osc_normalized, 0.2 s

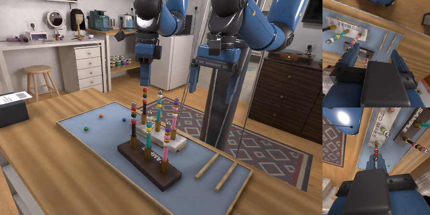R 448 -66 190, 0 0 -100, 83 56 0, 11. L 418 151 211, 0 0 -100, -11 99 0, 94. Base. Camera 892 354 404, -71 -55 -45, -64 77 7

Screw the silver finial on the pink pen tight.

[0.003, 0.000, -0.006, 0.000, 0.000, 0.000, 0.83, 0.000, 0.000, 0.000, 0.000, 0.000, 0.000, -1.00, 0.000, 0.000, 0.000]
